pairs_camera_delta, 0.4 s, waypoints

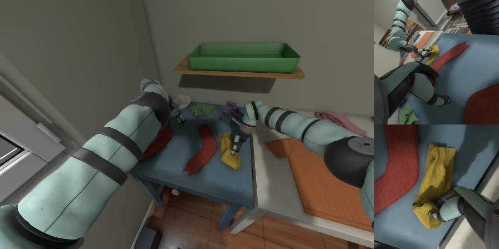R 205 127 553, -46 88 -10, 39 31 87, 1, tips 14 32 104, 17 47 105, 4 45 103. L -61 1 618, 8 73 68, -91 -22 35, 53, tips 13 -7 105, 18 -72 105, 3 -72 105. Base. Head 17 29. Camera 1259, -8 -73 -68

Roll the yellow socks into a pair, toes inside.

R: position x=+1 y=+1 z=+0 rotation rx=+10.7 ry=+4.9 rz=-6.5 grip=+6 thumb thumb_x=-1 thumb_y=-3 thumb_z=+0 index index_x=+1 index_y=+3 index_z=+0 middle middle_x=-1 middle_y=+6 middle_z=+2 | L: position x=+0 y=+0 z=+0 thumb thumb_x=+0 thumb_y=+0 thumb_z=+0 index index_x=+0 index_y=+0 index_z=+0 middle middle_x=+0 middle_y=+1 middle_z=+0 | base forward=+0 left=+0 turn_left=+0.0
